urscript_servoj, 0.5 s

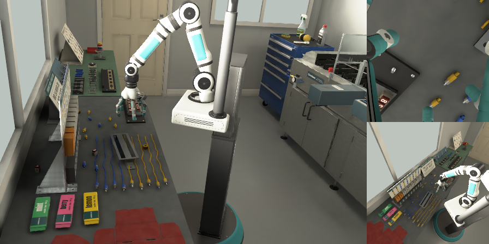R joints -16 11 133 -1 36 4, 424 102 94, 0 -1 -100, 98 22 0, 120, tips 0 -69 147, 112 -36 130, 39 54 147, -40 55 146, -112 -37 130. Torso joints 693. Base. Camera -221 1751 883, 19 -89 -42, -97 -24 8
servoj([-0.2778, 0.1936, 2.3142, -0.0160, 0.6319, 0.0732])
rq_move(61)
set_thumb([0.000, -0.069, 0.147])
set_index([0.112, -0.036, 0.130])
set_middle([0.039, 0.054, 0.147])
set_ring([-0.040, 0.055, 0.146])
set_little([-0.112, -0.037, 0.130])
set_torso([0.693])
set_base([0.000, 0.000, 0.0000])

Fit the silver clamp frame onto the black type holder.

servoj([-0.6696, 0.2497, 2.2339, 0.0055, 0.6552, 0.3095])
rq_move(74)
set_thumb([0.000, -0.062, 0.147])
set_index([0.112, -0.036, 0.129])
set_middle([0.035, 0.049, 0.147])
set_ring([-0.035, 0.048, 0.146])
set_little([-0.112, -0.036, 0.130])
